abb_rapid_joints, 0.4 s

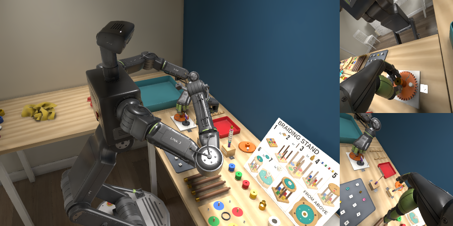R joints 67 59 -44 136 73 -89 42, 386 -178 279, 1 0 -100, 90 44 1, 96, tips 15 -12 123, 23 106 124, 6 106 125, -10 40 66, -21 39 60. L joints 83 32 -104 68 -54 87 62, 456 180 65, -1 0 -100, 84 54 -1, 16, tips 15 -30 123, 24 -62 125, 6 -60 123, -10 -43 56, -22 -42 51. Torso joints 420. Base. Camera -183 -1013 983, 35 75 -57, 90 -43 -1
T_ROB_R: MoveAbsJ [67.0,59.3,-44.5,136.2,73.4,-88.8,42.1], vmax, fine, tool0;
T_ROB_R: g_MoveTo 96.0;
T_ROB_R: Set_thumb [15.1,-12.3,123.0];
T_ROB_R: Set_index [23.3,105.5,124.3];
T_ROB_R: Set_middle [6.1,106.3,125.3];
T_ROB_R: Set_ring [-10.0,40.2,66.1];
T_ROB_R: Set_little [-21.4,38.8,60.1];
T_ROB_L: MoveAbsJ [82.7,32.1,-104.5,67.6,-54.4,86.9,62.2], vmax, fine, tool0;
T_ROB_L: g_MoveTo 15.8;
T_ROB_L: Set_thumb [14.8,-30.5,123.4];
T_ROB_L: Set_index [23.7,-62.2,125.0];
T_ROB_L: Set_middle [5.7,-60.3,123.3];
T_ROB_L: Set_ring [-9.9,-43.2,55.8];
T_ROB_L: Set_little [-21.8,-41.8,50.7];
Set_torso [419.6];
Set_base [0.0,0.0,0.0];

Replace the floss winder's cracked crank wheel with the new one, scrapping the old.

T_ROB_R: MoveAbsJ [66.9,59.3,-44.5,136.1,73.3,-88.8,42.0], vmax, fine, tool0;
T_ROB_R: Set_thumb [14.9,-12.0,123.1];
T_ROB_R: Set_index [22.6,105.6,124.3];
T_ROB_R: Set_middle [6.2,106.3,125.3];
T_ROB_R: Set_ring [-10.0,39.8,66.5];
T_ROB_R: Set_little [-21.1,38.8,60.2];
T_ROB_L: MoveAbsJ [81.9,40.5,-103.0,75.9,-52.0,72.6,81.0], vmax, fine, tool0;
T_ROB_L: g_MoveTo 1.0;
T_ROB_L: Set_thumb [19.1,-45.1,118.7];
T_ROB_L: Set_index [22.1,-52.9,122.3];
T_ROB_L: Set_middle [5.5,-55.4,121.2];
T_ROB_L: Set_ring [-10.3,-42.6,56.0];
T_ROB_L: Set_little [-21.1,-40.9,51.4];
Set_base [-0.2,0.1,0.0];
